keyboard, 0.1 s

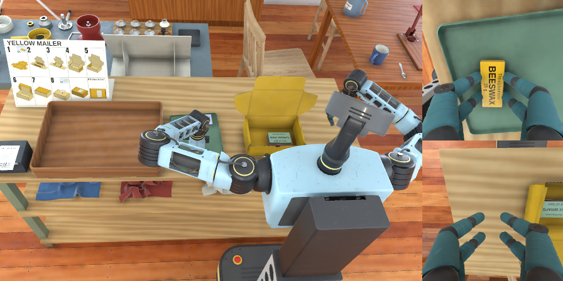R 598 1107 981, 3 100 1, -100 3 -7, 24, tips 19 -20 131, 19 20 131, -19 20 131, -19 -20 131. L 20 1256 881, 0 100 0, -2 0 100, 30, tips 19 22 130, 19 -23 131, -19 -23 131, -19 22 131. Base. Camera 1275, 5 79 61, 100 -7 0

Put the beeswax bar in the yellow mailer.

L> r2 x15
